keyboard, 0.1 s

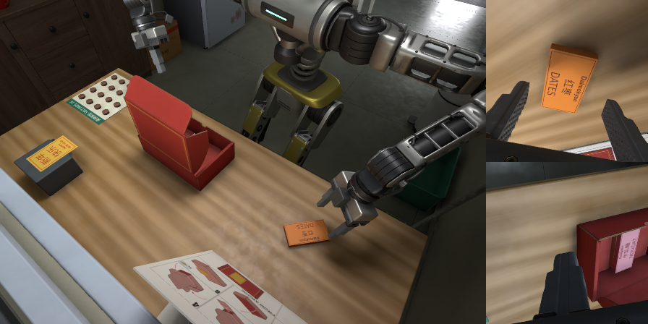R -264 538 797, 22 90 -38, 83 -38 -41, 0. L 213 619 304, -33 94 -5, 15 0 -99, 74. Base. Camera 699, 1 79 61, 100 -1 0

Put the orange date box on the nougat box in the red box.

L> a11 f11 s2
